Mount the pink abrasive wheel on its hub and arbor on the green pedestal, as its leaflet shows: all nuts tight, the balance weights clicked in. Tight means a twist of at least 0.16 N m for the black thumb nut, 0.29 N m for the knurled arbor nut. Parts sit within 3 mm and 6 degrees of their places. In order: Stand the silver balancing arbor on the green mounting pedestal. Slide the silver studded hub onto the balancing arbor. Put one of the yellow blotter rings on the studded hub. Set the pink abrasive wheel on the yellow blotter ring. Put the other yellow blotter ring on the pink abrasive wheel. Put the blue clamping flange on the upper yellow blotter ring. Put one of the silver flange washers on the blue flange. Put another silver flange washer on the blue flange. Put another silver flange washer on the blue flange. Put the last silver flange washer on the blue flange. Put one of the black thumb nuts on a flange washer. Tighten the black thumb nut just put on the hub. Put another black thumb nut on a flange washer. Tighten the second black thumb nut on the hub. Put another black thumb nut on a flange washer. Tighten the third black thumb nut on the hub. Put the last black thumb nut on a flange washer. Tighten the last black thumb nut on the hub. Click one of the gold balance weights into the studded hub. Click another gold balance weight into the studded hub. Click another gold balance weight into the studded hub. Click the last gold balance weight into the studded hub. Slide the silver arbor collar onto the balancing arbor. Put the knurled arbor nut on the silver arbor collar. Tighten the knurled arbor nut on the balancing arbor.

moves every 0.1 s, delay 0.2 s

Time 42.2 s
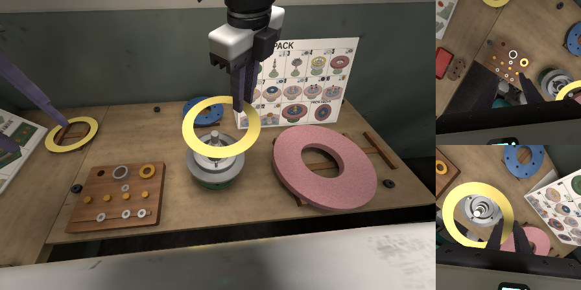C554 R515567324509599508572488568025e580490291 L430550289500600500565500576056e375503243 E495554

R500532500
R501525500e498507505
R500513500
R500504500
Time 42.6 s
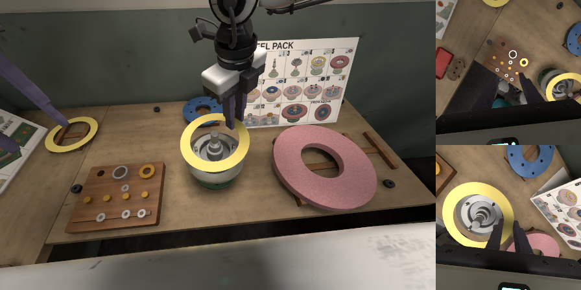C554 R512582324508599508573488568025e576495295 L430550289500600500565500576056e375503243 E495554

hold
hold
R500504500
R500510499501500500500
R500515499
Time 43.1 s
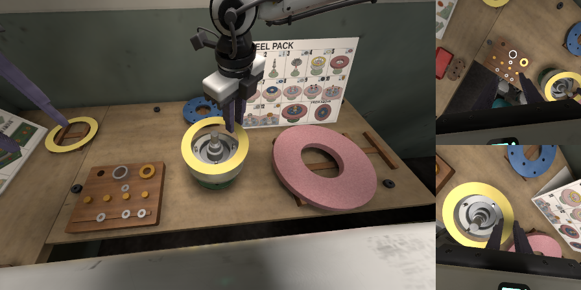C554 R513584324508599509573488568025e576496296 L430550289500600500565500576056e375503243 E495554

R500517500
R501515500
R500511499
R500506500
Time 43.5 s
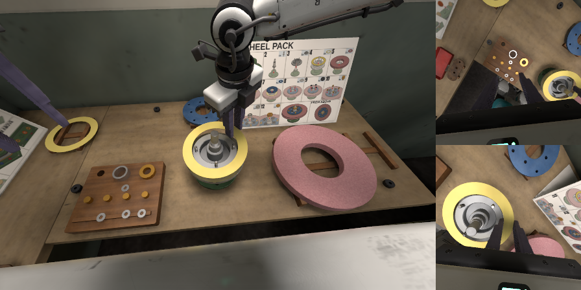C554 R513590324508599509573487567025e575498297 L430550289500600500565500576056e375503243 E495554

hold
hold
hold
R500500500500500500511
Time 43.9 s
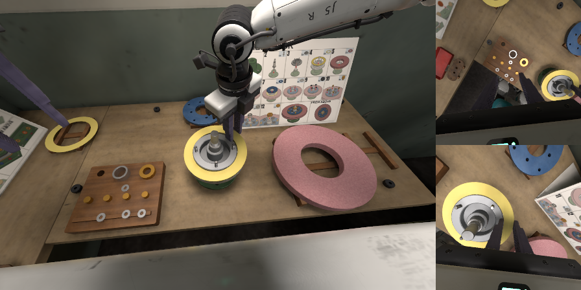C554 R513593324508599509573488567025e575499298 L430550289500600500565500576056e375503243 E495554

hold
hold
hold
hold
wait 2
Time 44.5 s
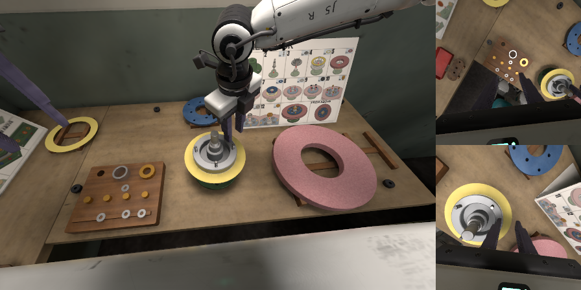C554 R513593324508599510573487567036e575499298 L430550289500600500565500576056e375503243 E495554

hold
R500491500
R500481500
R500471500
R500465500
R500462501
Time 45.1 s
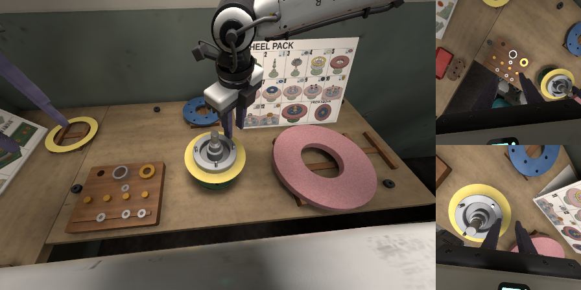C554 R513587324508599510573488567036e576498297 L430550289500600500565500576056e375503243 E495554

R500464501e499485490
R499472500
R499481499
R500491500
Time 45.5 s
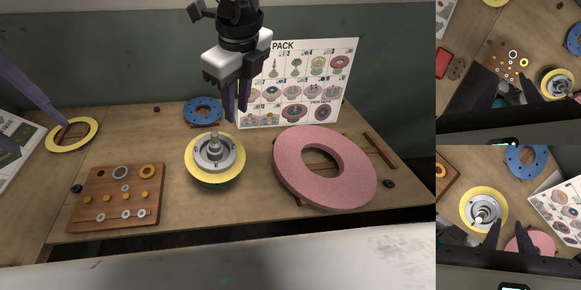C554 R513571324508599510573488567036e577492293 L430550289500600500565500576056e375503243 E495554

hold
hold
R500500500
B500500499
B499500492
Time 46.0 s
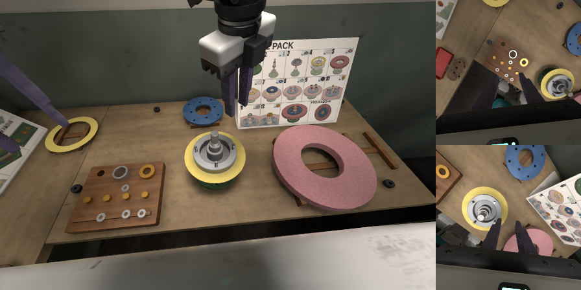C554 R513568324508599509573488567036e577490292 L430550289500600500565500576056e375503243 E495554

B497500479
R501500500 L501500500 B496500463
R502500500500501500500 B494500450
R502500500 L501500501 B493500441
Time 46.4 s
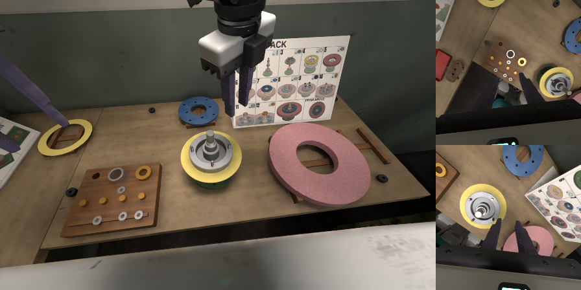C554 R513567324508599509573487567036e576490293 L430550289500600500565500576056e374503241 E495554

B492501435
B492501431
L500500500 B492501432
B492500436
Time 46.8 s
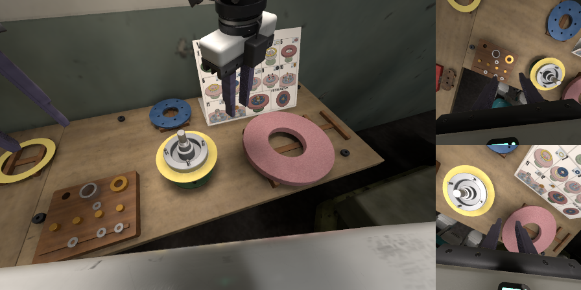C554 R513567324508599509573488567036e575490294 L430550289500600500565500576056e374503240 E495554

B493500444
B495500455
B496500469
L499500500 B498500484
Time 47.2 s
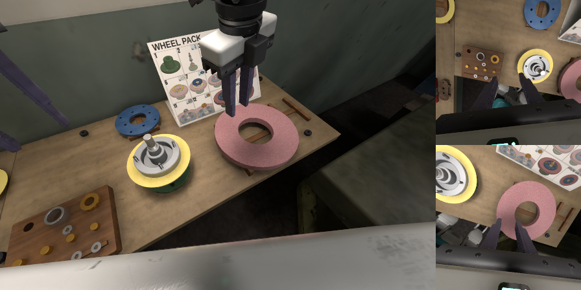C554 R513567324508599509573488567036e575490293 L430550289500600500565500576056e374503241 E495554

R499500500 L499500499
hold
hold
hold
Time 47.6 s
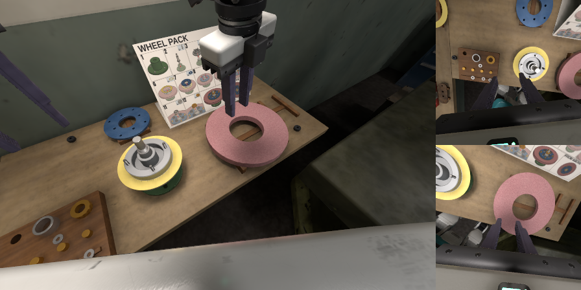C554 R513567324508599509573488567036e577490291 L430550289500600500565500576056e375503243 E495554

R500500500
hold
hold
R508506506500502501540 L509506506500490500540
R516512513499504501540 L520513512500480500540
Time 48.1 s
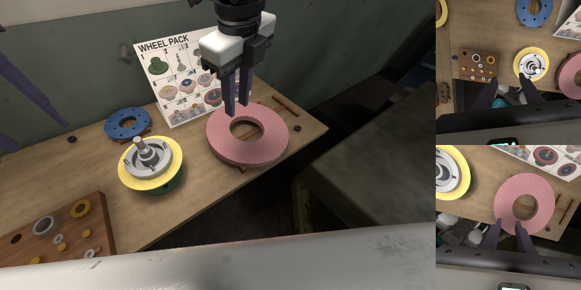C554 R513567324508599509573487567036e577490291 L430550289500600500565500576056e375503243 E495554

R524518519498506502540 L529518518500471500540
R529522524498507502540 L534522522500464500534e523483526
R532524526499508502534 L537524523501461500500e527482528
R532524526499508502500 L538524524501460500500e530484529
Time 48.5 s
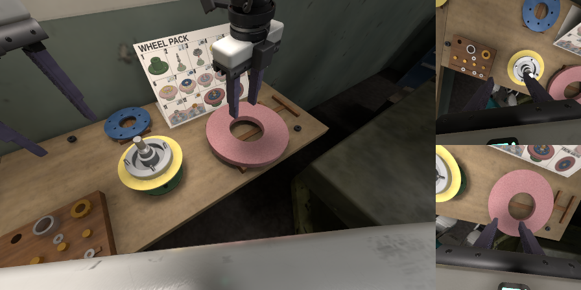C554 R519572329507599507577490563066e582493293 L438555294500600500541500591088e379500249 E495554

R532524526498508502500 L538524524501460499500e533487529
R532524525498508502500 L538524524501461499500e534490528
R531524525499508502500 L538524524501461499500e537492527
R529524524499507502500 L538524524501460499500e539494526
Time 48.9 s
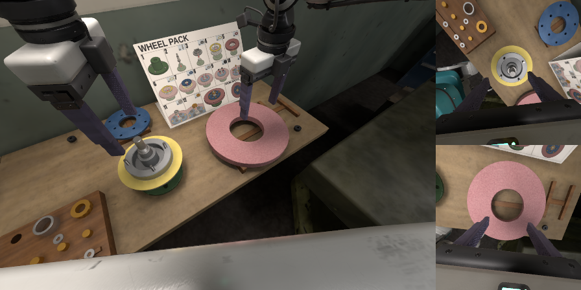C554 R533583340505600503585494553100e590502295 L454566304499600499481501598100e393493262 E495554

R527525522499507502500 L538523524501460499500e541497524
R524525520499506502500 L538524524501461499500
R518523514500504501500 L538524524501461500500
R510518508500503500500 L537524524501460500500
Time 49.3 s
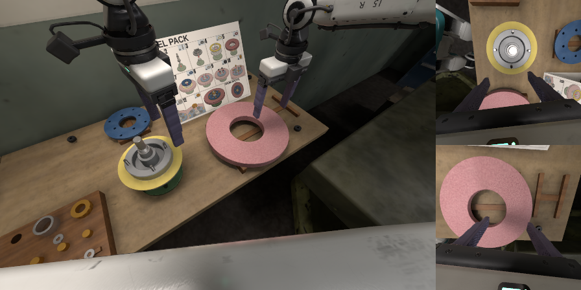C554 R546594351501600500590499543100e594510296 L471577315500600499428500569100e411490275 E495554

R504510504 L537524523501461500500
R501503501501500500500 L537524523502462499500
L535526522502463499500
R500499500 L532526520501467500500
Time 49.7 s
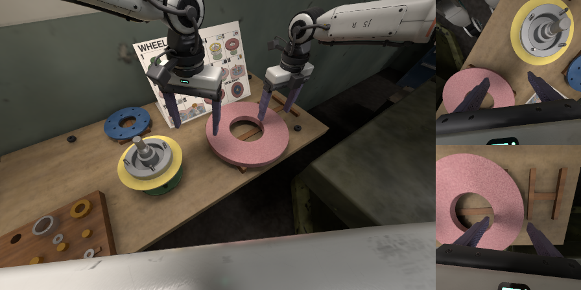C554 R552602355500600499592500538100e595515298 L488588325499600499401499516100e432494284 E495554

L524524515501476500500e524525512
L515521510501485499500e510522510
L506512505501493499500e503512505
hold
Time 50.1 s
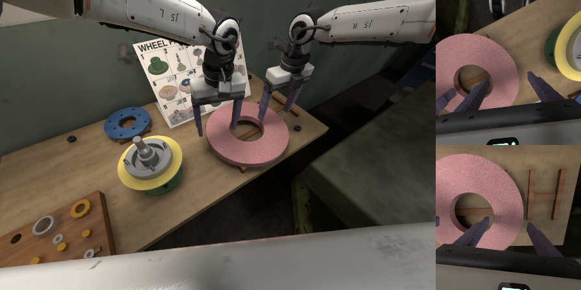C554 R552602355500600500592500539100e595515297 L501599334499600499405499468100e448504290 E495554

hold
hold
R499508501 L500508501500499500500e498509504
R499516501 L499517502e496517507
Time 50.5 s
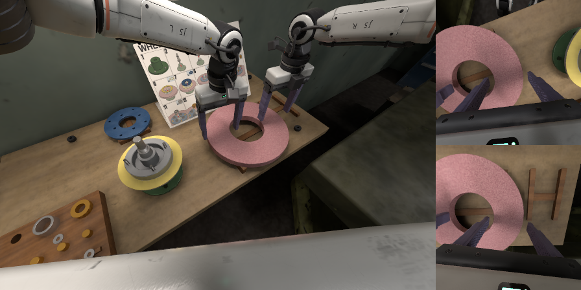C554 R552602355500600500592500539100e595515297 L503602335500600500408500462100e449507291 E495554

R500519501499500501500 L499519502
R500515501 L500515501
R500508500 L500508500
hold
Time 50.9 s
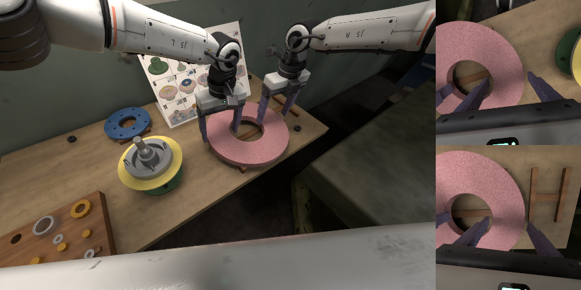C554 R552608356500600499592500539100e595518298 L503608335500600500408500461100e448512293 E495554

L500500500
R500500500500500500460 L500500500500500500460
R500500500500500500460 L500500500500500500460
R500500500500500500460 L500500500500500500460
hold
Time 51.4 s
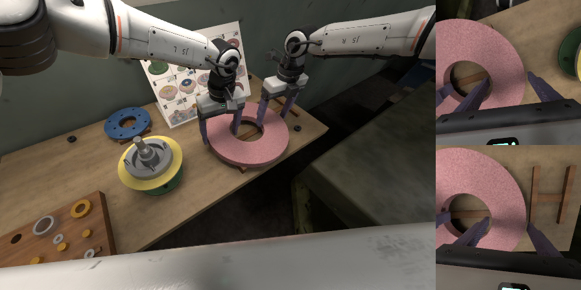C554 R552610356499600499592501539100e595519299 L503610336500600500408500461100e448513294 E495554

R500500500500500500460 L500500500500500500460
R500500500500501500490 L500500500500500500490
R500500501500501500490 L500500500500500500490
R500500501500501500490 L500500500500500500490
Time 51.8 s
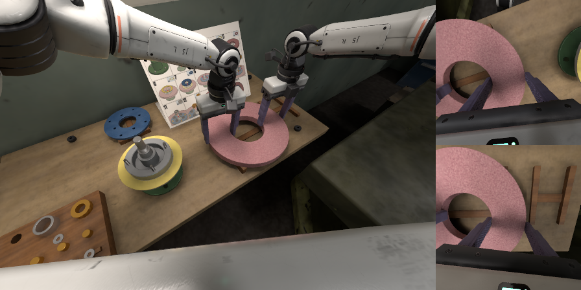C554 R552610356500600499592501540087e595519299 L502610336500600500408500461087e448513294 E495554

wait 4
R499491500 L500491500
R498481499501502500500 L498482499500501500500
R493469494501504500500 L492469498500503500500
R487460487501507500500 L485461495501505500500
R483455482501508499500e499474492 L479456493501507500500
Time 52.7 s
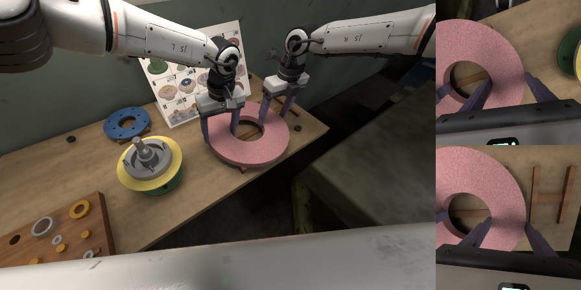C554 R551608354499600499592501539087e595517297 L502608334500600499408499462087e447511292 E495554

R481457480501509499500e497474492 L477458493500508500500
R479461479501510500500e496477492 L476462492500508500500
R478464477501510500500e495478492 L475465491500508500500
R477463477501510500500e494478492 L475464491500508500500
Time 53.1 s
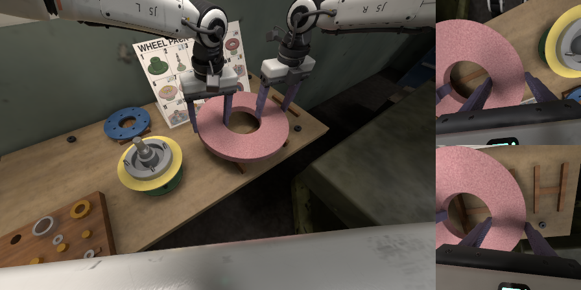C554 R545593348499600499596501529087e596509294 L494593333500600500404500472087e437502289 E495554

R477463476500510500500e492479493 L474465491500508500500
R475464476500510500500e489479493 L474466491500509500500
R474466475501511500500e487479493 L472467491500509500500
R471468474501511500500e485479493 L471469491500509500500
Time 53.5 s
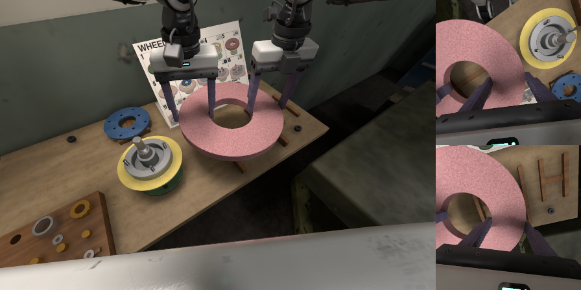C554 R535580337499600499599501516087e593500291 L482579330500600500401500485087e426495283 E495554

R469470474501511500500e482479493 L469471490500509500500
R467473473501511500500e479480494 L467475489500509500500
R465476472501511500500e476481494 L466478489500509500500
R462480472501511500500e472482494 L464482489499509500500
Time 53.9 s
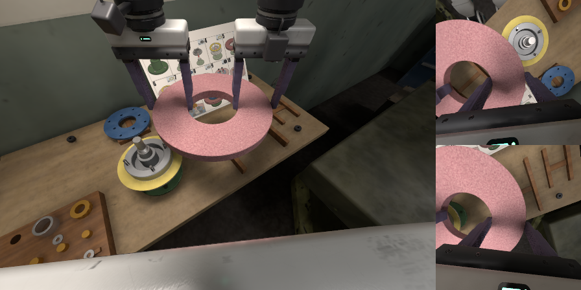C554 R522568326499600499600501501087e587491288 L469568327500600500400500501087e414491276 E495554

R460485471501511500500e469484495 L463486488499509500500
R459490472501511500500e467486495 L462491488500509500500
R458494472500511500500e464488495 L462495488500509500500
R458497473500510501500e463491494 L462498488499508501500
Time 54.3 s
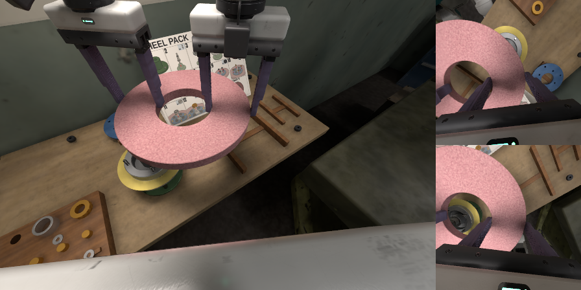C554 R506562314500600499599500485087e576484286 L453562322500600500401500516087e401491268 E495554

R458500475501510501500e462493494 L463501489500508501500
R461505476501509501500e463496494 L466506489500507501500
R466511479500508501500e466500496 L471512490499506501500
R480521487500505501500e476504500 L483522494499504501500
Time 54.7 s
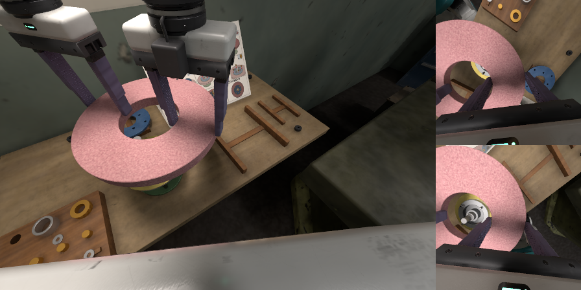C554 R487563302500600500596500471087e559480284 L436563318500600501405500530087e388496259 E495554

R493528496 L495529497
R500529500 L501530499
R501525500 L502526499e499508505
R500518499501501500500 L501519498e500505504
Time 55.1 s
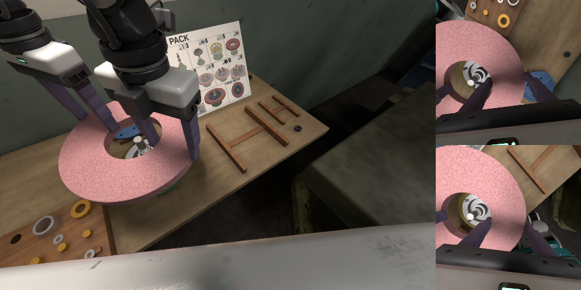C554 R478575296500600499594500465087e548482285 L428575316500600500407500537087e382503256 E495554

R500510499 L500512498e500503503
R500502499 L501503498e501500502
Le501498501
hold
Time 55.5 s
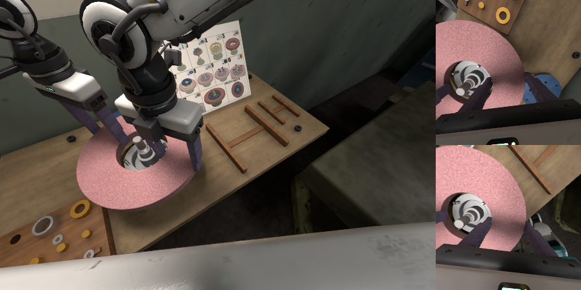C554 R478586296500600499594500465087e545486287 L428586316500600500407500537087e381506258 E495554

hold
R501496499500501501500 L501497498
R501498499499501501500 L502498498499499501500
R501500499 L502501498
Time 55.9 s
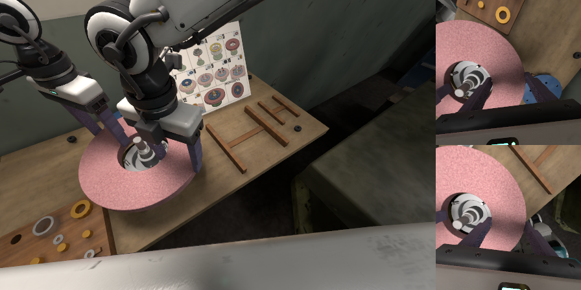C554 R478587296500600499594500465087e545486288 L428587316500600500407500537087e381507258 E495554

R500502499 L501503498
R500504499 L501504498
R500504499 L501504498
R500504499 L502505498
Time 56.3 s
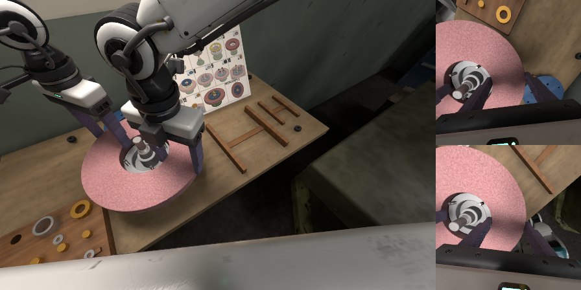C554 R478589296500600498594500465087e545487289 L428589315500600499407500536087e381507259 E495554

R500503499 L501504498
R500499499
hold
hold
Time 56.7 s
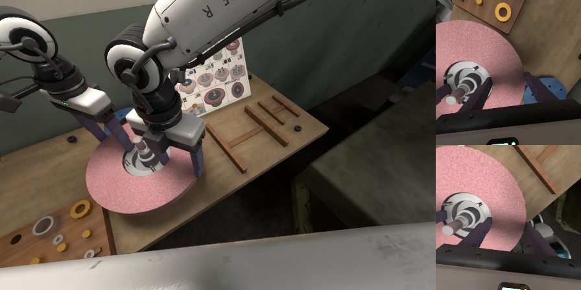C554 R478593296499600498594500465087e544489289 L428594315500600499407500536087e381509260 E495554

L501494499500500500500
hold
hold
hold
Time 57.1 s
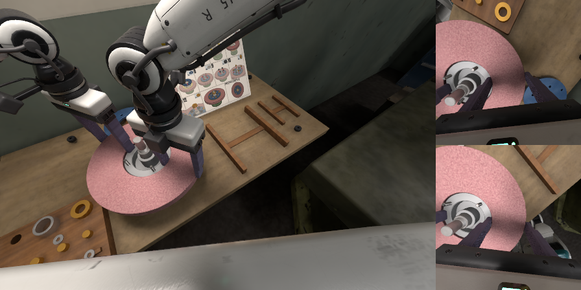C554 R478594296499600498594500465087e543489290 L428594315500600499407500536087e381509260 E495554

R500494499500501501507 L501494498500500500507
hold
R500499499500501501510 L501499498500500500510
R500499499501501501509 L501499498501500500509
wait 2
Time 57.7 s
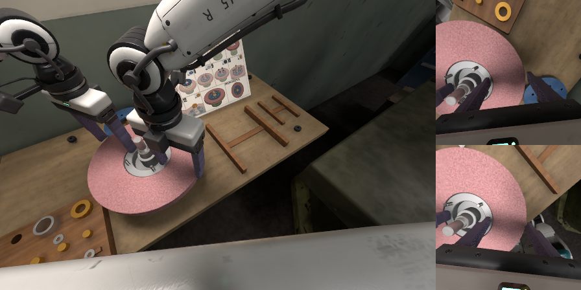C554 R477593297498600499593501464097e543489290 L428593316500600500407500537097e381509260 E495554

L499502500
hold
hold
hold
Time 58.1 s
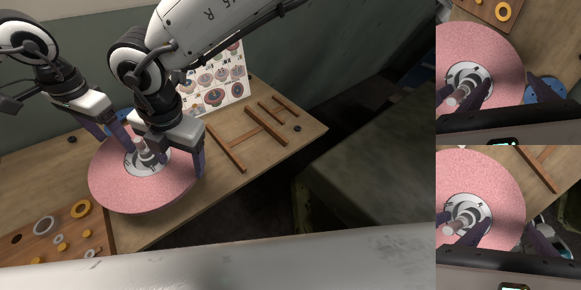C554 R477593296498600499593501464096e543489290 L428594315500600500407500536096e381509260 E495554

hold
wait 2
R500486500 L500491500499500501500
R500471501 L501481500
R500459501 L501471500
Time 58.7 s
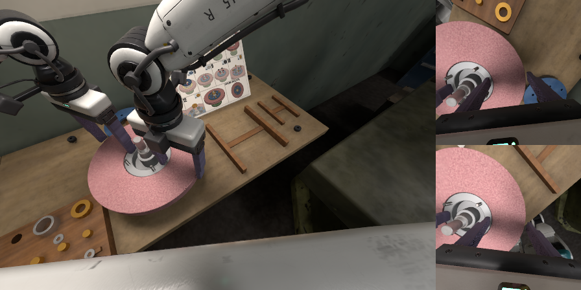C554 R478593296499600499593501464096e544489290 L428593315499600499407500536096e381509260 E495554

R500453500 L500465500
R500458499 L500463501
R500470500 L500465501
R500485500 L500472501e505488497
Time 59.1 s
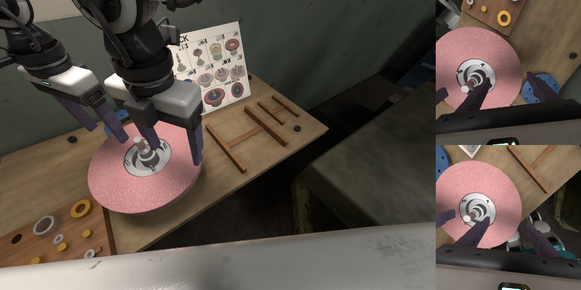C554 R477574296498600499593501464096e548483286 L428580316499600499407499536096e381506259 E495554

L500481500e504490498
L500490500
L500497500
R500500500
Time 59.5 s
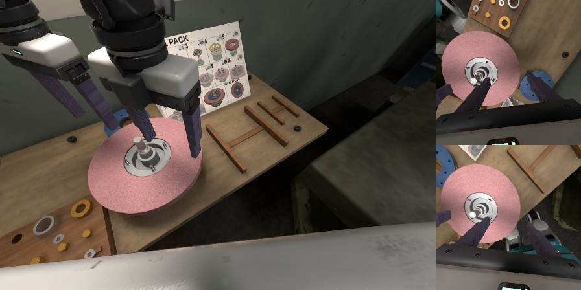C554 R477569296498600499593501464096e550481285 L428569316499600499407499537096e383501257 E495554

hold
B500500501
B502500508
B505500521
B507500537
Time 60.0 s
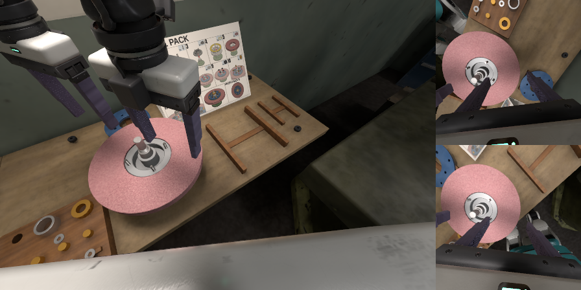C554 R477569296498600499593501464096e550481284 L428569316499600499407499537096e383501257 E495554

L498501500 B510501550
R499500500 L498500499500499500500 B512501559
R498500500 B514501565
B514501569
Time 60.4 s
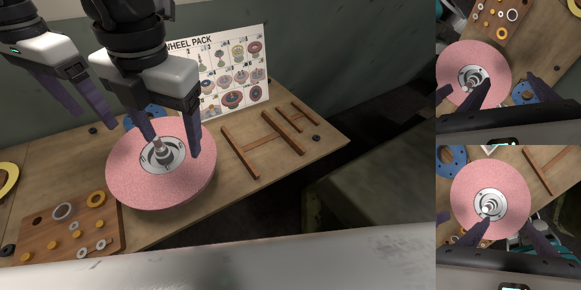C554 R477569296498600499593501464096e552481283 L428569316499600499407499536096e384501259 E495554

B514501568
B513500564
B511500556
R501500500 B509500545
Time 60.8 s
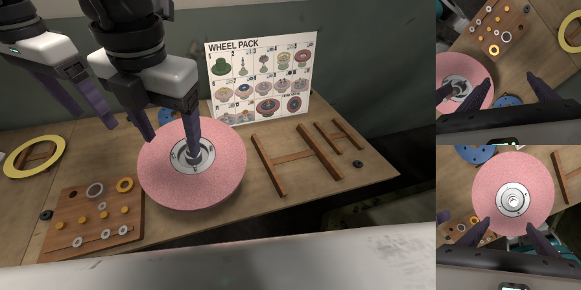C554 R477569296499600499593501464096e551481283 L428569316499600499407499536096e384501259 E495554

B507501531
R501500500 L501500500 B503500516
L502500501
hold
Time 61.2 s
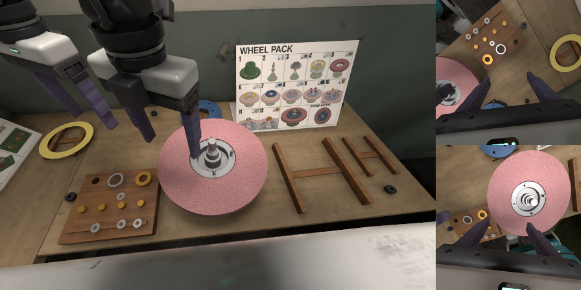C554 R477569296499600499593501464096e550481284 L428569316499600499407499536096e383501257 E495554

hold
hold
hold
hold
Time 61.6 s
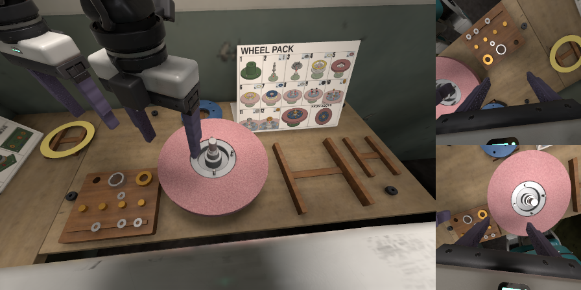C554 R477569296498600499593501464096e550481285 L428569316499600499407499536096e383501257 E495554

hold
R512498502 L489506501500504500460
R525495504 L477513503500509500460
R535493506 L468520504500514500460
R542492507 L460523505500517500460
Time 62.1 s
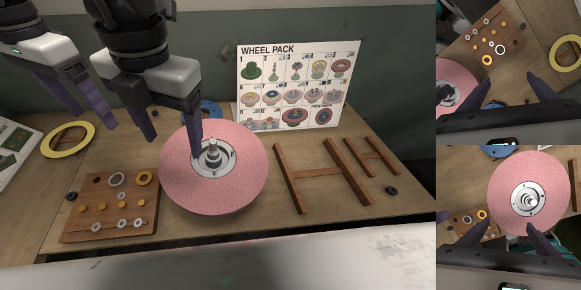C554 R480568297499600499593501464096e552481285 L426570316499600499408499538096e382502257 E495554

R546491508 L456525505500518500473
R548491508500500499500 L456526505500518500500e487517487
R549491508 L456526506500518500500e490515489
R548490508 L456525506501518500500e491515491
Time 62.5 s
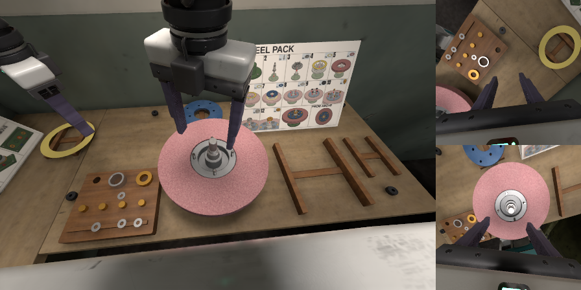C554 R497565300498600499593502464096e570479283 L409580318499600499420500559056e375511252 E495554

R548490508 L457525506501518500500e492516493
R548491508500500498500 L457526506500518500500e494519497
R549491509 L457526505500518500500
R549490509 L459526505501517500500
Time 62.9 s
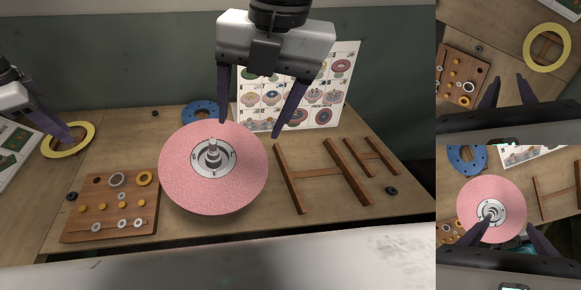C554 R519561303498600499593502464096e590481278 L390592320500600500439500579042e371518248 E495554

R549491508 L461526505501516501500
R548491508e534521486 L465526505500515501500
R548491509e531522486 L475524504500511500500
R549491509 L486520502501506500500
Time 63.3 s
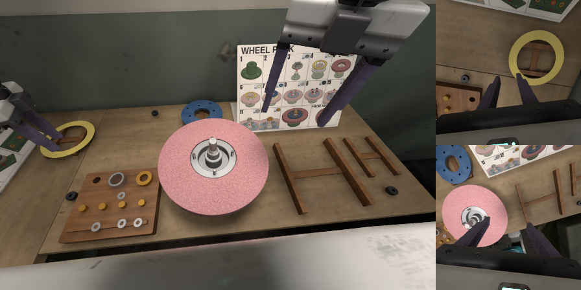C554 R541557307498600499593501464096e607488271 L371604322500600500462500592042e370525249 E495554

R546490508501500498500 L494511501501503501500
R543491507
R535493506
R526495505
